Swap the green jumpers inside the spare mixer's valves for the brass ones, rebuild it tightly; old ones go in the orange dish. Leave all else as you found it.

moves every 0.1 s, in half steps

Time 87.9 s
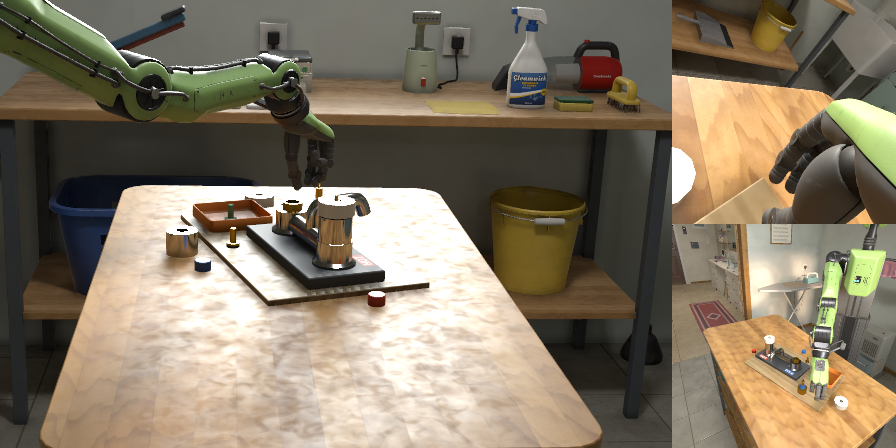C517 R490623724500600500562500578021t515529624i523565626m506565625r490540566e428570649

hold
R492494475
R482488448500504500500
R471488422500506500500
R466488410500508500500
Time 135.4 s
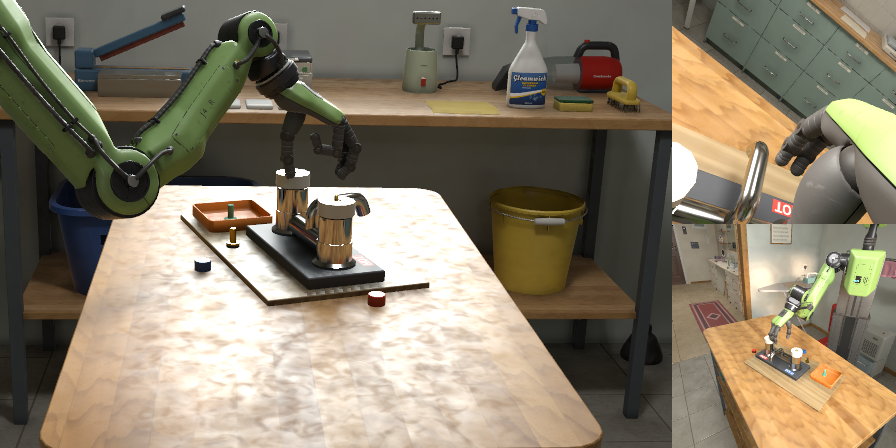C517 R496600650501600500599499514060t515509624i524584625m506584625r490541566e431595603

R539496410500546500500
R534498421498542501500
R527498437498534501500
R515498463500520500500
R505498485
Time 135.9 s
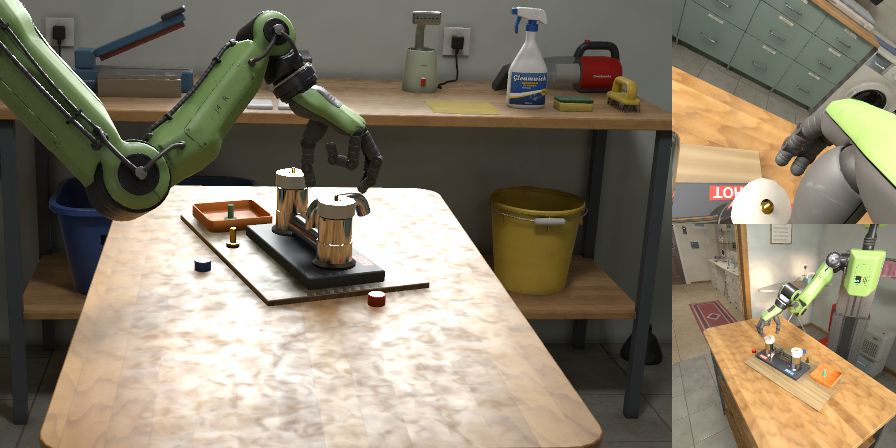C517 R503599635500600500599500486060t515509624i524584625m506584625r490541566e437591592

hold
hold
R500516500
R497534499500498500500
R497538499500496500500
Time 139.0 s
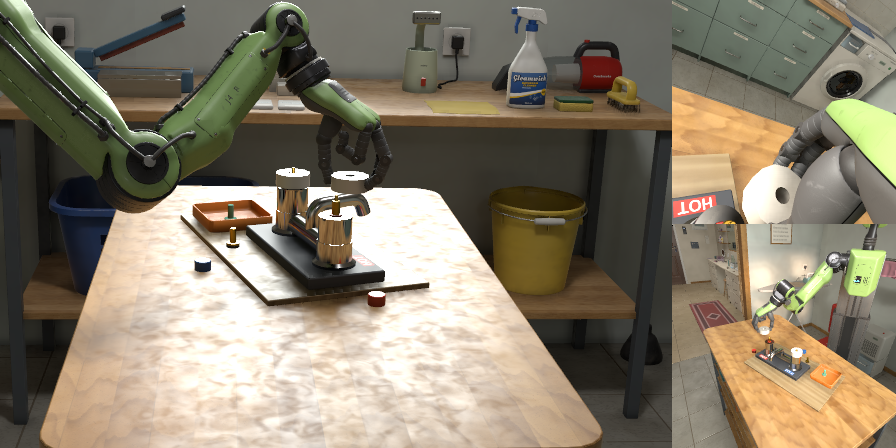C517 R509597626500600500595500469045t515516624i524576625m506576625r490542557e441587589

R550556429500534500500
R550562432500530500500
R550566432500528500500
R546570434500524500500
R545572435499518498500
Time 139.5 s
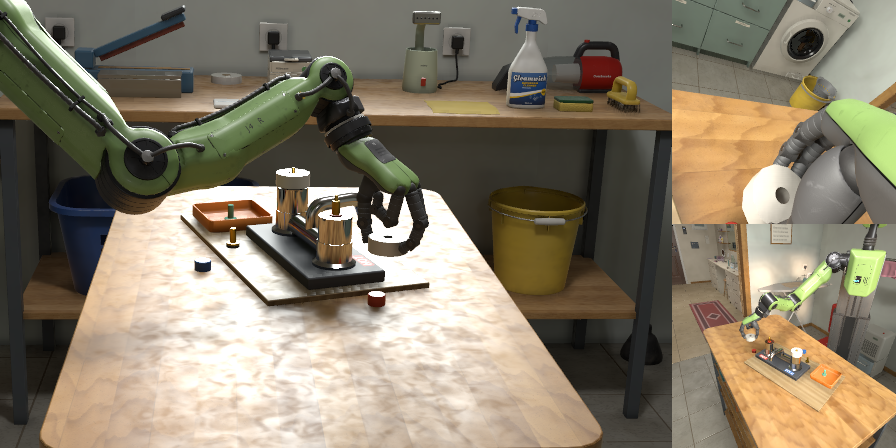C517 R522615609499600500584501446045t515516624i524576625m506576625r490542557e442585582

R542574439499512498500
R540574443499508498500
R531568455
R519554474499498498500
R507536489500496500500t501512498i499494499m500494498
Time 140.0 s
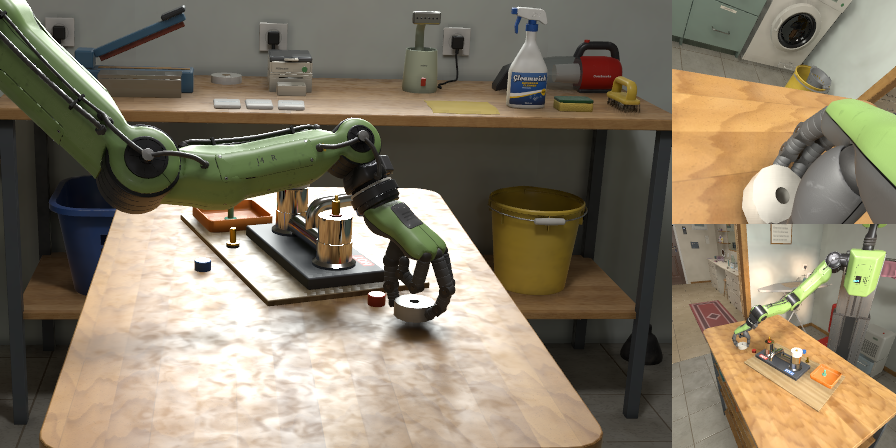C517 R530632598499600500582500443045t515516624i524576625m506576625r490542557e442584580

R502516496t501500500i500499500m500499500
R500504500t500498500i500502500m500501500
Rt500498500i500503500m500503500
Rt500497500i500504500m500504500
Rt500494500i500507500m500507500r500499502
Rt500495500i500505500r500499505
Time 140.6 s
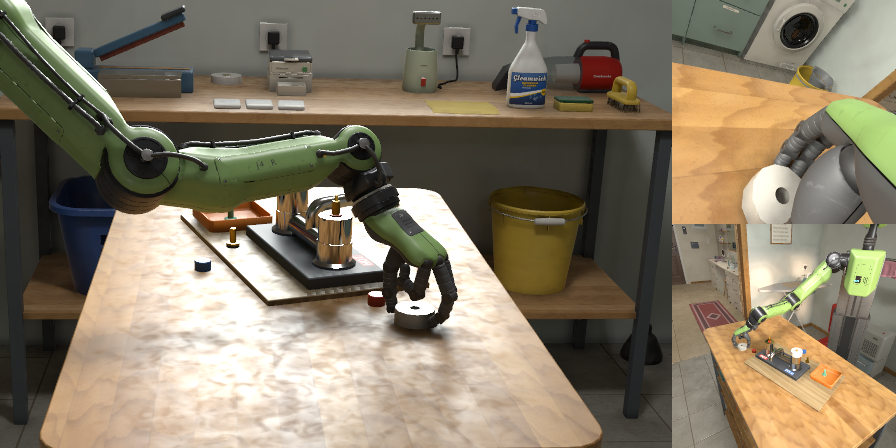C517 R530633598499600500582501443055t515511625i524581625m506580625r490542557e442584581

Rt500498500r500498506
Rr500499506
Rr500499504
Rr500500503
hold
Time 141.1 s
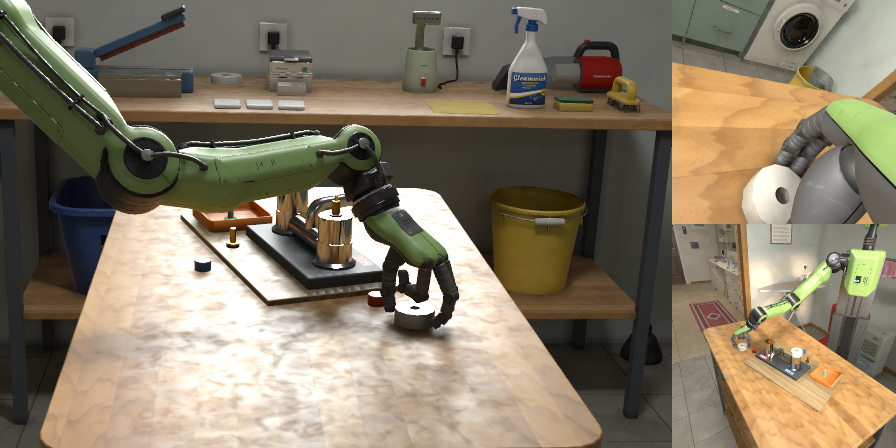C517 R530633598499600500582501443060t515509624i524584625m506584625r490540565e442584581

hold
R498468501499506498500t500502500i500499500m500499500
R494434506499510498500t501509500i499495500m500495500r500500499
R484412524t500503500i500498500m500498500r500500501
R468412543500500500500t501511499i499494500m500494499r500500499
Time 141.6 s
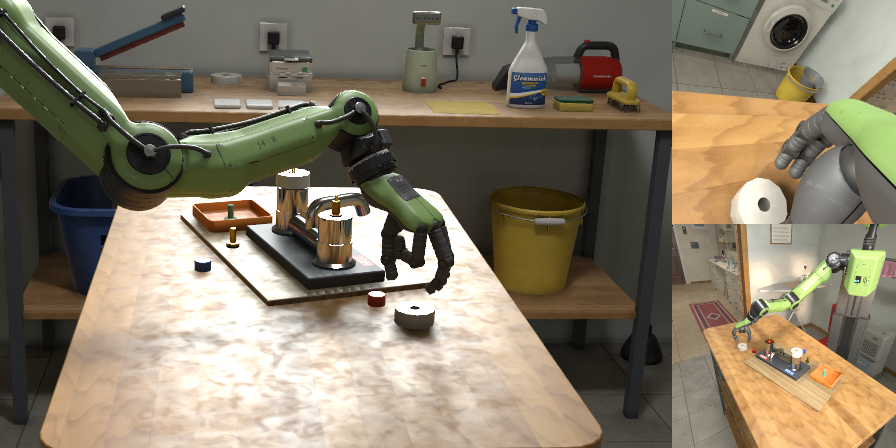C517 R528620601500600500580500440052t515514625i524581625m506581625r490540566e443583580

R455422560500490500500t500497500i500501500m500501500r500500501
R448434572501480502500
R441446580499470503500
R439454584499464503500
R436462586501460502500
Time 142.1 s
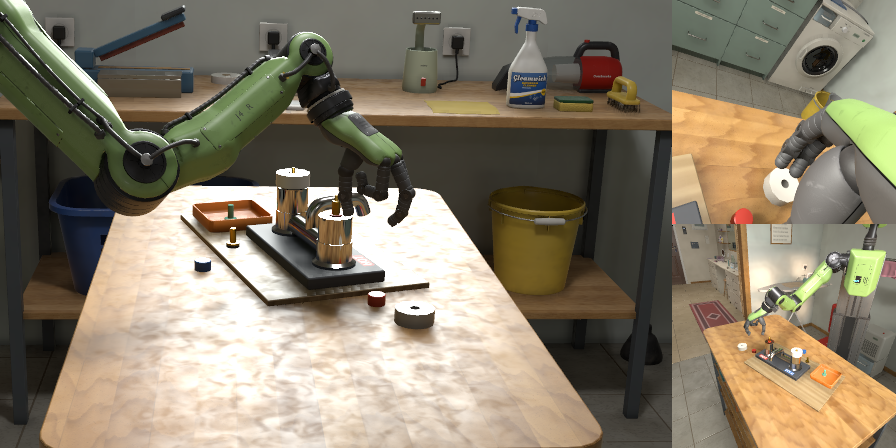C517 R514604620500600500592500460055t515512625i523581625m506582625r490540566e441586584

R437468585500458500500
R445476576500460500500
R457482564501468502500
R475492539501482502500
hold
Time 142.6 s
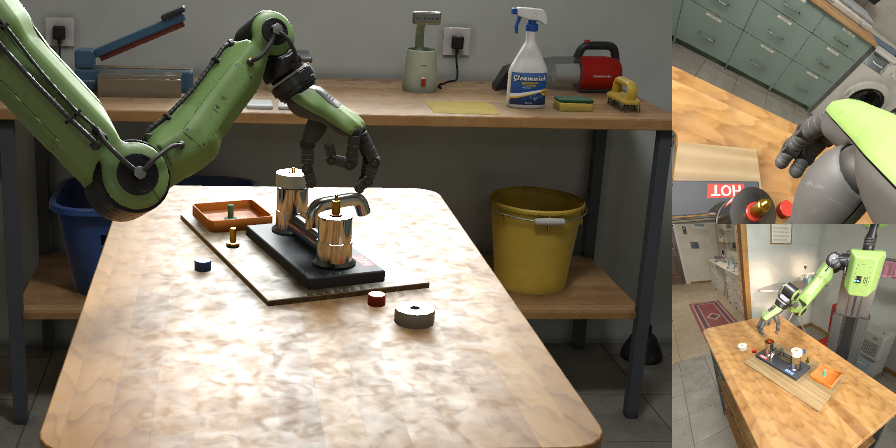C517 R503599635500600500599500486055t515512625i523582625m506582625r490540566e437591591

hold
hold
hold
hold
R501528502500498500500
R501556502500494500500
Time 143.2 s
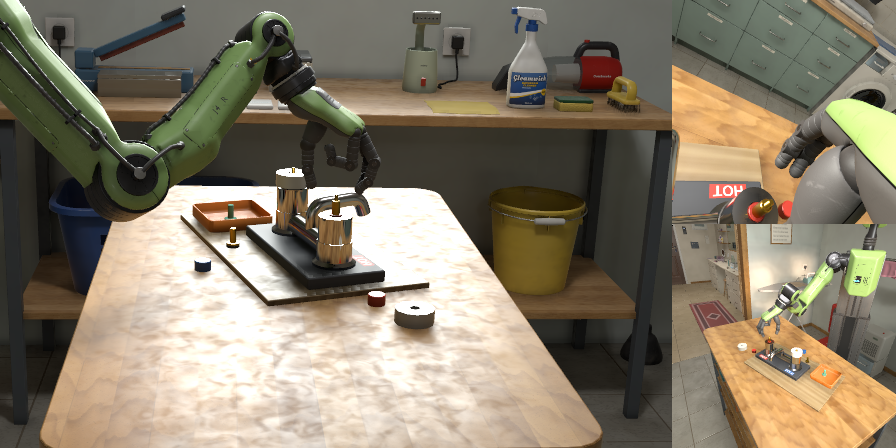C517 R503601635500600500599500486055t515512625i523582625m506582625r490540566e436591591

R500568500500492500500
R500558500500494500500t500504500i500496500m500496500
R498536501t500505500i500495500m500495500
R498514501t500505500i500495500m500495500
Rt500504500i500495500m500495500
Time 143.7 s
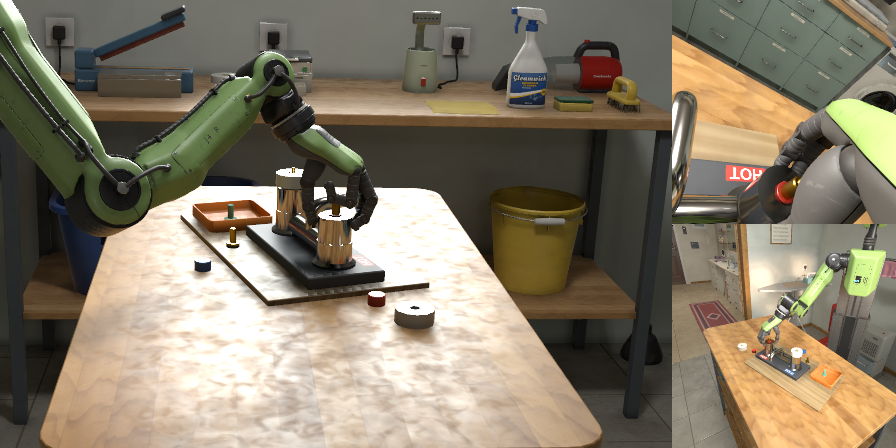C517 R503613635500600500600500490047t515516625i523577625m506577625r490540566e431595588

Rt500504500i500495500m500495500
Rt500501500i500499500m500499500
Rt500509498i500496499m500496498r500500499
Rt501517497i499493499m500492498r500500497
Rt501522495i499490498m500490497
R500496500i499490498r500500497
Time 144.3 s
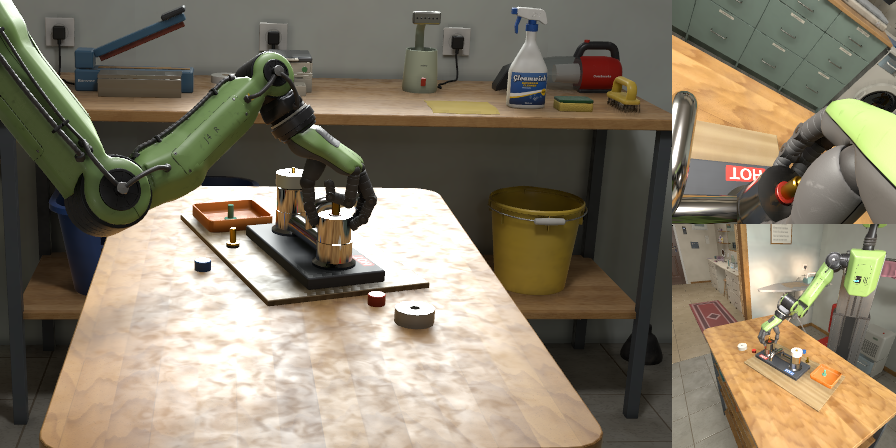C517 R503613635500600500599500490042t515518624i524575625m506576625r490540563e431595588

R500482500t501522495i499488498m500488497r500500497
R500462500500504500500r500500497
R500444500500506500500r500500497
R500436500500506500500
R501428502500504500500t502522495r500501497
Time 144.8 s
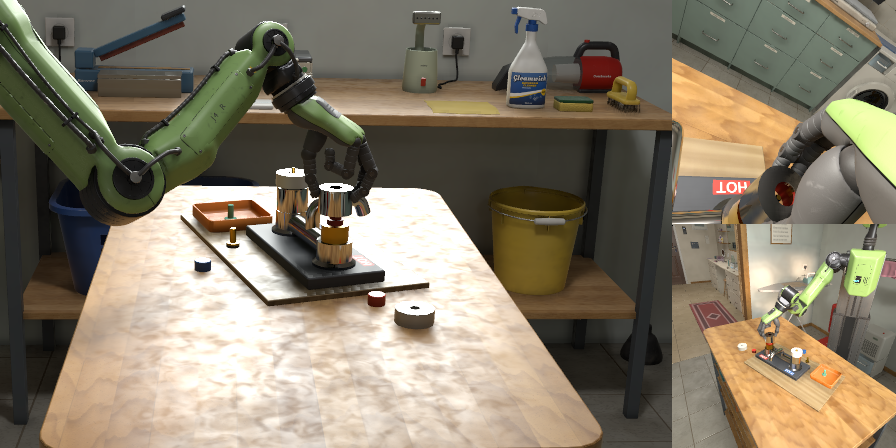C517 R503601635500600500599500486042t515518624i524574625m506575625r490540559e435592591

R500426500500506500500
R500438488500510500500
R501460471500516500500t503522495r500501498
R503500451500526500500
R504536434500536500500
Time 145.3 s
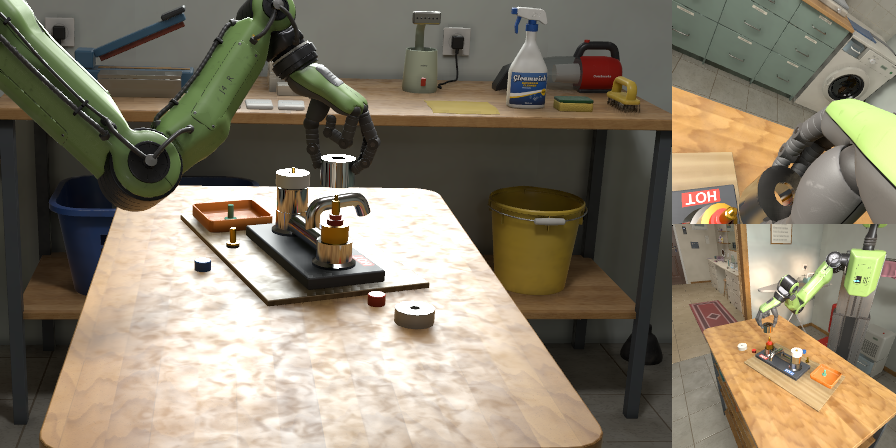C517 R503592628500600500596500471042t516518624i524574625m507575625r490542556e441587590

R506564426498540501500
R506578426500538500500
R503586432500534500500
R503590440500530500500
R504592449500522500500
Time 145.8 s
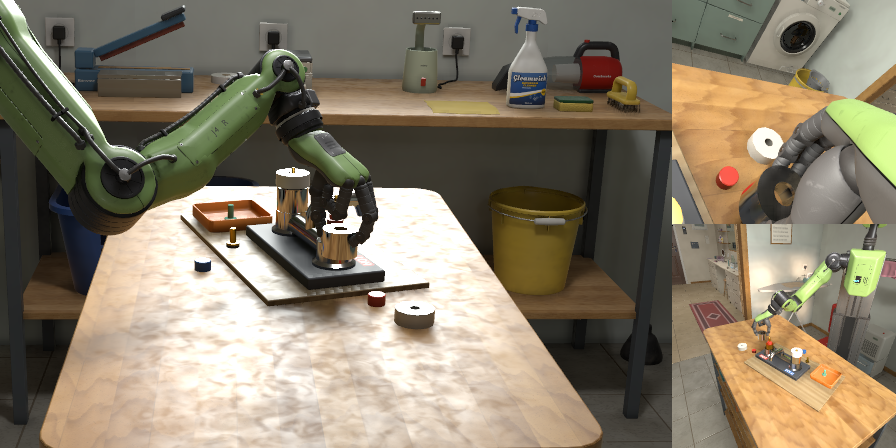C517 R505614610500600500582500443042t516518624i524574625m507575625r490542556e435590576

R503594458
R499578472500500500500
R499558487500492500500t501517497i499491499m500492498r500501500
R501530497t500506499i500497499m500497499
R500510500t500499500i500501500m500501500r500499500
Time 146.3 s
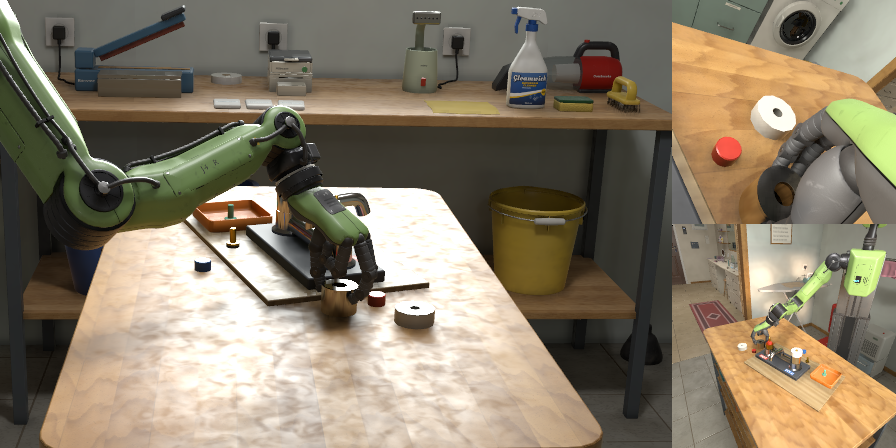C517 R505629606500600500583500444043t516517624i524575625m507576625r490543556e429593571

Rt500498500i500502500m500502500r500499500
R498500501t500497500i500503500m500503500
Rt500496500i500504500m500504500
Rt500496500i500505500m500505500r500499504
Ri499504500m500503500r500498506
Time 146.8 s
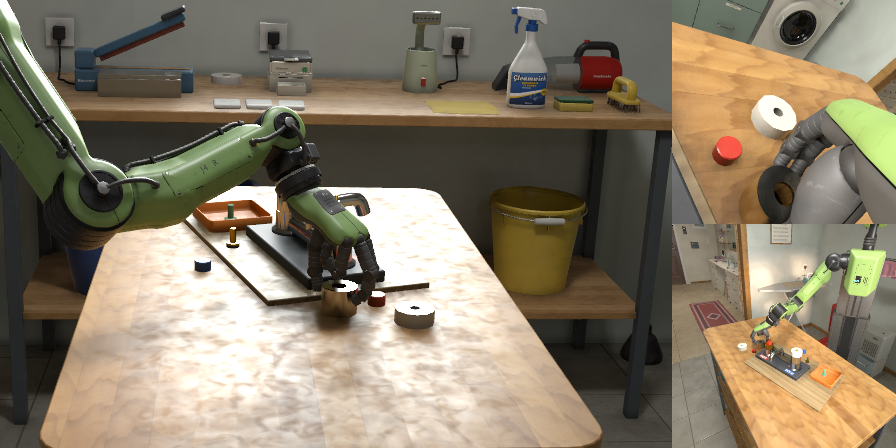C517 R505629606500600500583500444054t516512624i524580626m507581625r490541558e429593571

R500500500t499499500r500498506
Rr500499506
Rr500500504
hold
Rr500501501
Rr500500501
hold
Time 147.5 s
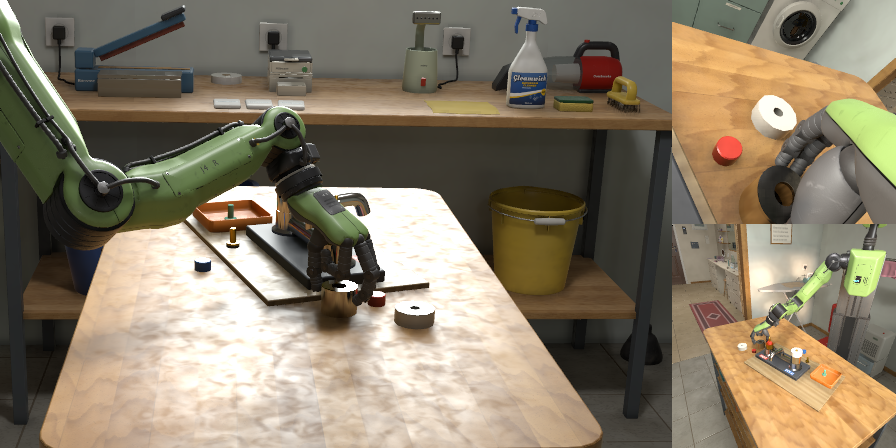C517 R505629606500600500583500444055t515512624i524582625m507582625r490540566e429593571

R500494500t500504500i500496500m500496500
R500472500500506500500t500506500i500498500m500497500
R499448505500510500500t500503500i500497500m500497500
R498430527500500500500t500506499i500497499m500497499
R496426547500484500500t501513498i500493499m500493498r500500497
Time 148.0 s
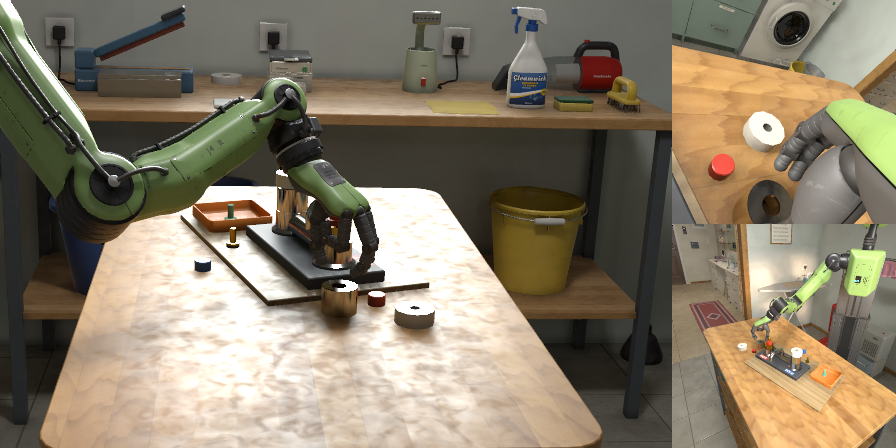C517 R505618609500600500582500443044t515518624i523577625m507577625r490540566e432591573

R496428566500468500500t500499500i500499500m499500500r500501500
R495436576500458500500i500502501m500502501r500500501
R495440583500456500500
R493446584500456500500
R495456576500462500500
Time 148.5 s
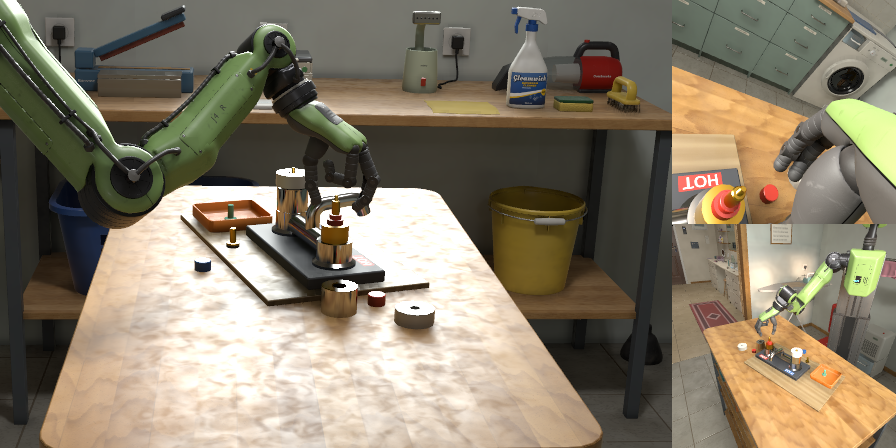C517 R503602629500600500597500476047t515516624i524578626m506577625r490540566e436591585

R495468561500470500500
R498484534500484500500
R498496513
hold
hold
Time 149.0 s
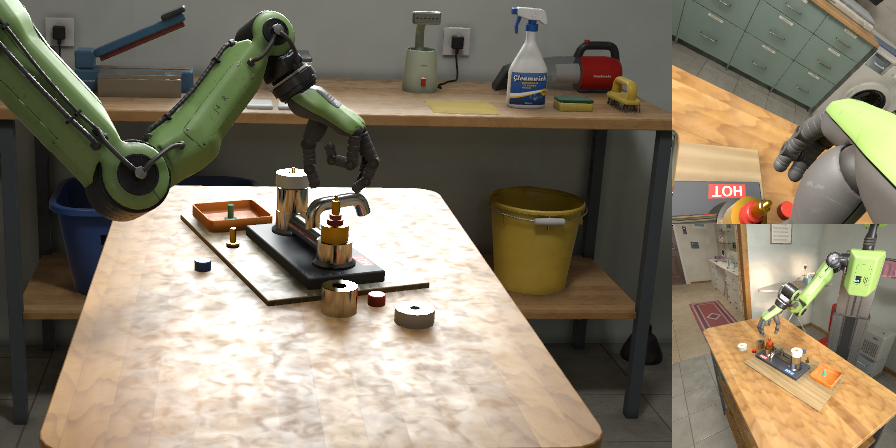C517 R503599635500600500599500486047t515516624i524578626m507578625r490540566e437591592

R499522498517522497500
R498546497531540493500
R496562493538542489500
R495564491538536486500t500505500i500495500m500496500
R495560491539528483500i500494500m500495500
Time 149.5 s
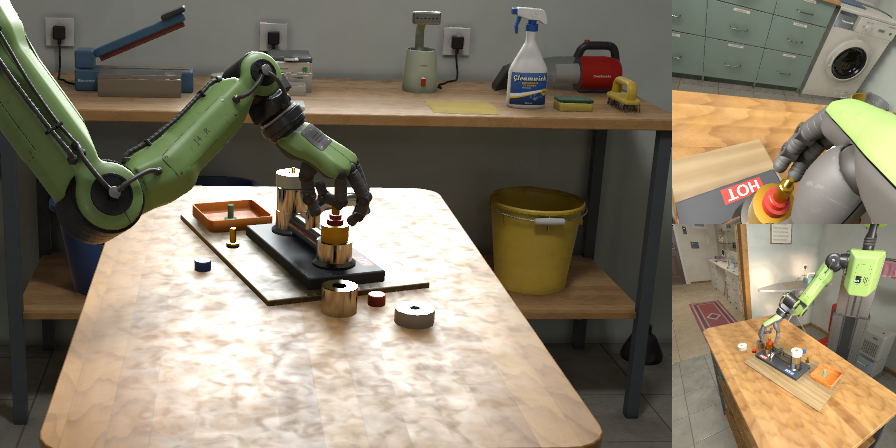C517 R503612634512596526590500457043t515518624i523575626m507576625r490540566e430596584

R494546494538520481500t500505500i500494500m500495500
R496526498523510488500t500504500i500494500m500495500
Rt500504500i500494500m500499500
Ri500499500
R501500502498500501500t501512498i499493498m500493498r500500499
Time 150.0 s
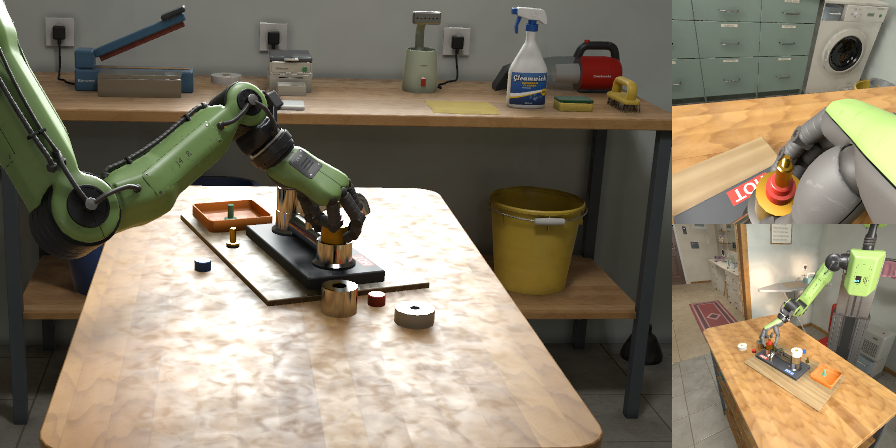C517 R503616634521590537587500451035t515522624i524571626m507573625r490540566e424598576

R501500502495498503500t502525493i498486496m499486496r500500497
R501500502491494505500t503530490i498483495m499484494
R502500503482488509500t502524493i498487497m499488496r500500497
R503498505472480512500t502525492i498486496m500488496r500500497
R504498507467472515500t501529490i498485495m500486495r500500497
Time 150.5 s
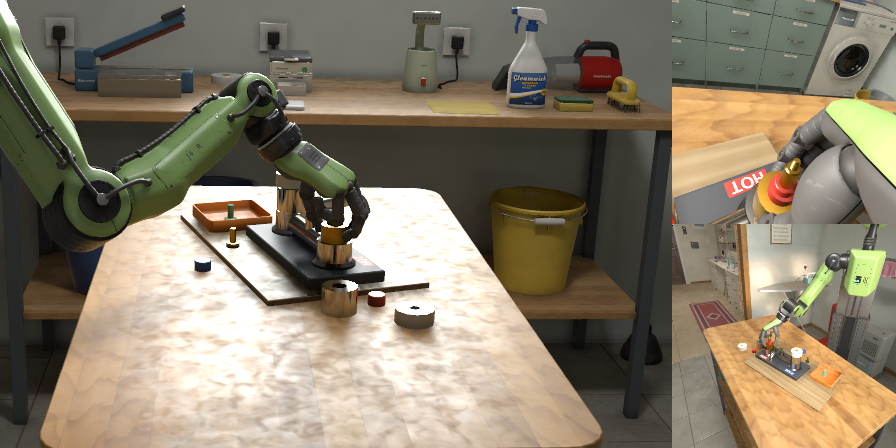C517 R503616634511596524592500461031t518524624i523569625m505570625r490540562e426597580

R502498508466466514500t501532488i498483495m500485494r500500497
R502500508464458510500t499534487i498483495m500484494r500500497
R501500509463450509500
R499500510463444504500t495534487m501486495r500501498
R499502510463440501500t492534487i499482495m501487495
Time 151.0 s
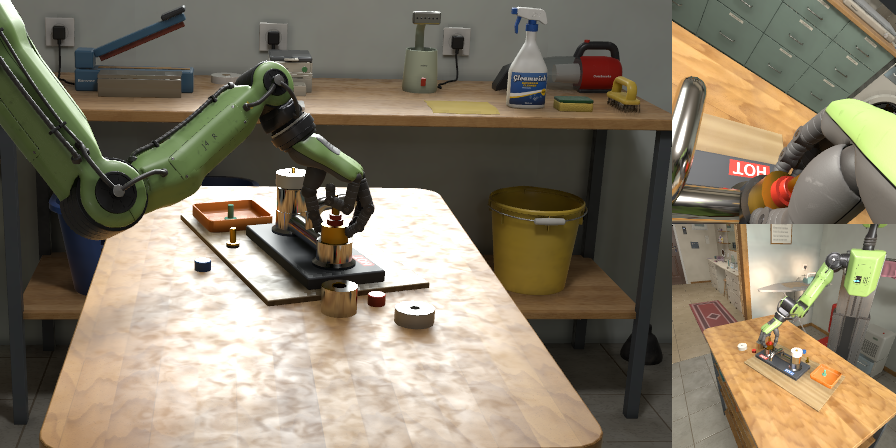C517 R503616635501600494600499501029t524524624i522569625m505568625r490541558e430596587

R496504509463438497500t490534487m501488495r500501498
R495504510465440496500
R497504507477460497500t491534486m500487494r499501499
R500504500490484499500
R501504497t498533487i499485496m500485493r500502500
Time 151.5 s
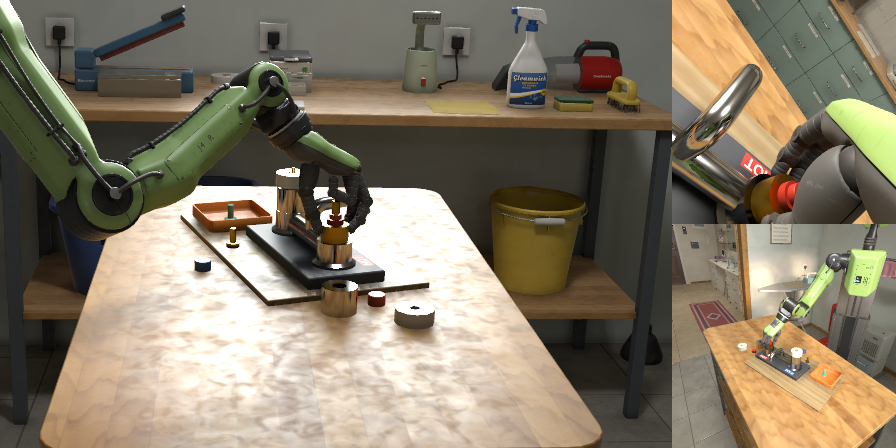C517 R503616636510597476594499535030t514524624i524567624m506570626r489542556e429597589

hold
Rt499526491i499489497m500488495
R502504496502506503500t500509498i498496499m499496499r500499500
R502502496505514504500t501499500i499501500m499501500
R503502493510520505500t501498500i499503500m499502500
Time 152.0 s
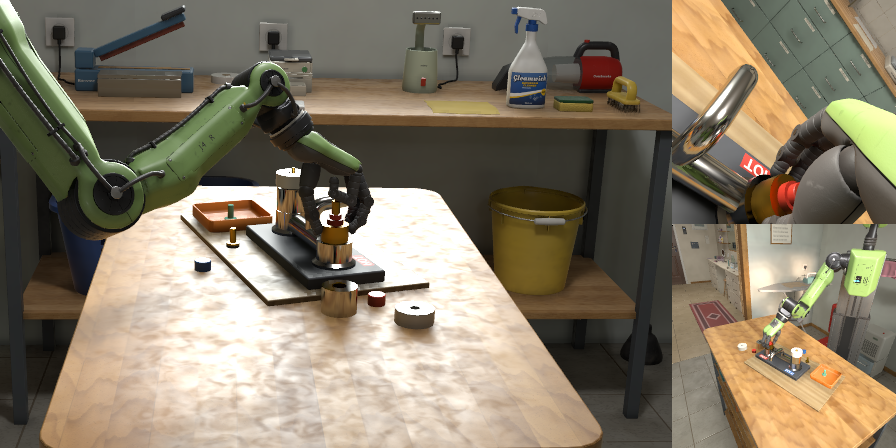C517 R503616636507597479596500529033t514522624i524568624m506571626r490542556e429597589

R503502493512526504500t501497500i499504501m500503500
R503502493515528505500t500497500i499504501m500504500
R501500495515528502500t501488500i499512501m500511500r500499504
R501500497515528502500t501491500i500511500m500508500r500499505
R501500497517526501500t501494500i500507500r500500506
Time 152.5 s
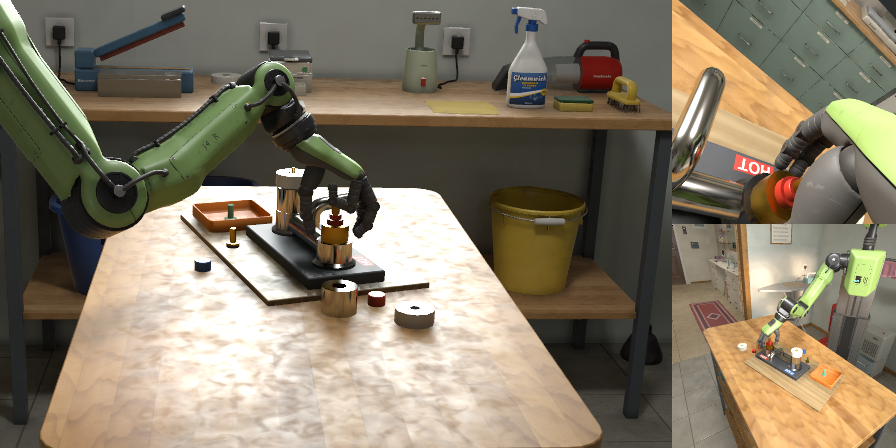C517 R503616635500600491600500505055t515512624i523582625m506581626r490541560e430596589

R501498497516526500500i500501500r500499506
R504498500514522501500t500501500i500499500
R531500523510506501500r500499503
R552502543504492500500
R532500522502494499500
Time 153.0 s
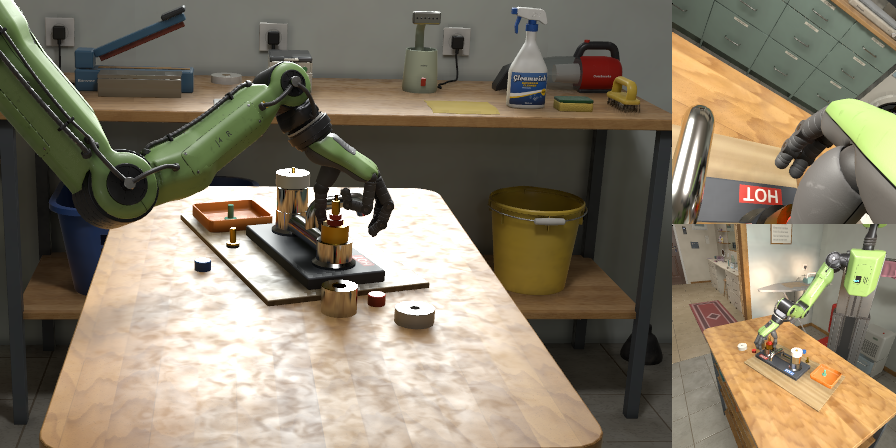C517 R510616641500600500600500497056t515510624i523581625m506582626r490540566e433594593

R497500480500508500500
R483498449500520500500
R488498439500524500500t497502500
R503500440499524498500t492504500
R509502450500522500500t491509500
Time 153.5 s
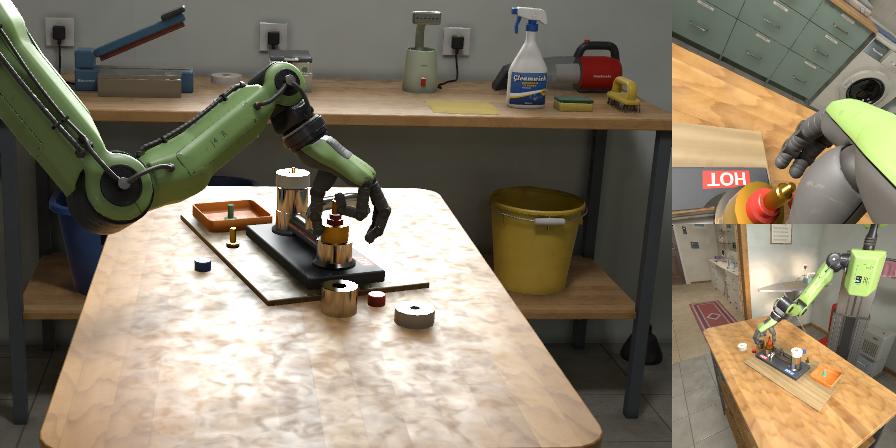C517 R508616629500600500598500479060t515507624i523581625m506582626r490540566e433594586

R493504474t494510500
R471502502498496501500t498507500
R467498534498480501500t502501500
R479496553500472500500t503498500
R493500542500478500500
